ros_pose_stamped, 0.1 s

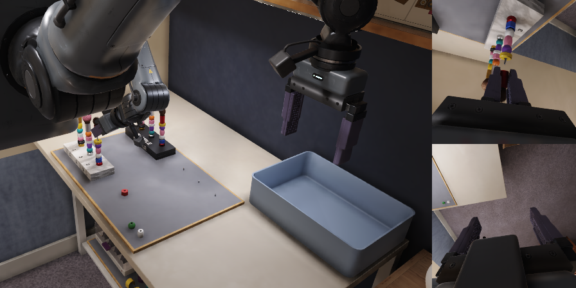R 344 -409 485, 0 0 -100, 0 -100 0, 94. L 323 341 162, -20 75 -63, -97 -26 0, 16. Base. Camera -151 -746 792, 57 66 -49, 78 -62 7
right_pose: {position: {x: 0.3444, y: -0.4086, z: 0.4852}, orientation: {x: -1.000, y: 0.000, z: 0.000, w: 0.000}}
right_gripper: {position: 0.0940}
left_pose: {position: {x: 0.3232, y: 0.3415, z: 0.1623}, orientation: {x: -0.717, y: 0.551, z: 0.338, w: 0.262}}
left_gripper: {position: 0.0161}
base: {forward: 0.0000, left: 0.0000, turn_left: 0.000}

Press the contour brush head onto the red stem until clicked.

left_pose: {position: {x: 0.3243, y: 0.3423, z: 0.1568}, orientation: {x: -0.717, y: 0.551, z: 0.338, w: 0.262}}
left_gripper: {position: 0.0001}
base: {forward: 0.0000, left: 0.0002, turn_left: 0.000}
